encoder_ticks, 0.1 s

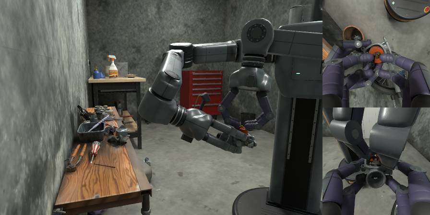R joints 85 58 -99 81 151 -97 -24, 527 -234 120, -55 71 -44, 77 64 8, 53, tips 23 -36 175, 22 36 175, -22 11 174, -22 -16 174. L joints 78 5 -80 98 75 -95 10, 530 -212 162, 8 -9 -99, -16 98 -10, 13, tips 23 16 156, 22 -16 156, -22 -15 156, -22 15 156. Torso joints 489. Camera 1171 -130 337, -86 -47 -18, -48 88 0
3014,2711,921,2969,3762,946,1778,53,23,-36,175,22,36,175,-22,11,174,-22,-16,174,2940,2102,1132,3161,2897,969,2164,13,23,16,156,22,-16,156,-22,-15,156,-22,15,156,489

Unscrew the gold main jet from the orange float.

3014,2712,922,2969,3762,945,1778,38,21,-12,168,27,4,163,-17,-2,168,-21,-9,171,2962,2091,1116,3149,2913,986,1889,13,23,16,156,22,-15,156,-22,-16,156,-22,15,156,489
